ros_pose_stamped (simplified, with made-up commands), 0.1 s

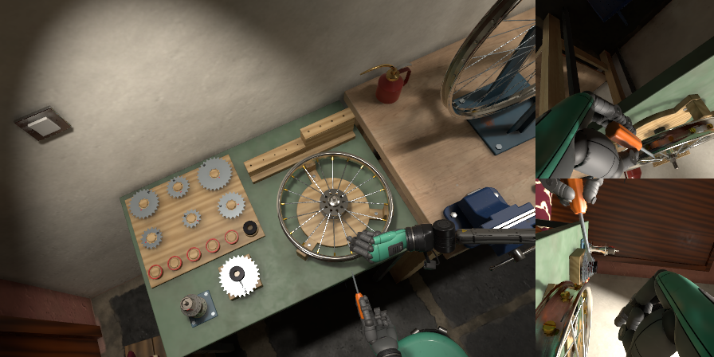R 553 -23 148, 83 36 -42, -24 92 31, 0, tips 21 44 80, 17 48 124, 6 44 75, -10 40 66, -23 39 60. L 414 41 77, 94 -28 18, -13 17 98, 9, tips 16 -33 124, 24 -61 126, 6 -55 124, -10 -43 56, -22 -42 50. Base. Camera 387 207 1181, 39 -13 -91, -54 -83 -11
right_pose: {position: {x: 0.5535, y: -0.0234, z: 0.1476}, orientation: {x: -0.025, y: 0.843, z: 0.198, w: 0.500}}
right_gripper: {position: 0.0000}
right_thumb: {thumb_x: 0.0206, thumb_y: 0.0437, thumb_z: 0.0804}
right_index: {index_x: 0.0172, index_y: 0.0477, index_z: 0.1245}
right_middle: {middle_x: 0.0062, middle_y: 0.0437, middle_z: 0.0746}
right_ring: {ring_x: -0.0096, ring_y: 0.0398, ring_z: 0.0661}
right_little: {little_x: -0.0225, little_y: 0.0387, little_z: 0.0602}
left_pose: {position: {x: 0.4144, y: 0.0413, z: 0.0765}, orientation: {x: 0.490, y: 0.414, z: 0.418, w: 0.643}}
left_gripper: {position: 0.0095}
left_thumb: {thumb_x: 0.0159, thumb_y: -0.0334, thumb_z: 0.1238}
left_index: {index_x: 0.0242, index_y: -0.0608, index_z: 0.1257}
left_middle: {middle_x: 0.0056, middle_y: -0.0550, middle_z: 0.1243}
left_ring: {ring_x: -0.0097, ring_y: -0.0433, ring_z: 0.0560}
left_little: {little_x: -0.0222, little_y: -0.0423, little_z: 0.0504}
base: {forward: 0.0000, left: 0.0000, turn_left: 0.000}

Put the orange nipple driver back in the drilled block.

right_pose: {position: {x: 0.5536, y: -0.0232, z: 0.1475}, orientation: {x: -0.025, y: 0.843, z: 0.198, w: 0.500}}
right_thumb: {thumb_x: 0.0206, thumb_y: 0.0437, thumb_z: 0.0799}
right_index: {index_x: 0.0173, index_y: 0.0481, index_z: 0.1243}
right_middle: {middle_x: 0.0062, middle_y: 0.0437, middle_z: 0.0745}
right_ring: {ring_x: -0.0097, ring_y: 0.0400, ring_z: 0.0667}
right_little: {little_x: -0.0225, little_y: 0.0387, little_z: 0.0601}
left_pose: {position: {x: 0.4230, y: 0.0857, z: 0.1083}, orientation: {x: 0.458, y: 0.440, z: 0.340, w: 0.694}}
left_gripper: {position: 0.0000}
left_thumb: {thumb_x: 0.0205, thumb_y: -0.0518, thumb_z: 0.1169}
left_index: {index_x: 0.0213, index_y: -0.0434, index_z: 0.1185}
left_middle: {middle_x: 0.0055, middle_y: -0.0536, middle_z: 0.1237}
left_ring: {ring_x: -0.0098, ring_y: -0.0434, ring_z: 0.0560}
left_little: {little_x: -0.0219, little_y: -0.0424, little_z: 0.0504}
base: {forward: -0.0001, left: -0.0001, turn_left: 0.000}
